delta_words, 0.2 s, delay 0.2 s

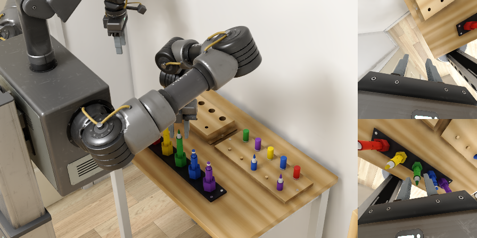R -53 1184 1369, 0 100 0, 99 0 -11, 33. L -248 1085 1720, 1 100 0, -11 0 -99, 45. Base. Camera 1316, -3 64 77, 100 5 0

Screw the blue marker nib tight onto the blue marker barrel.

R right 27 up 58 near 5 ccw 41 L right 0 B500500500
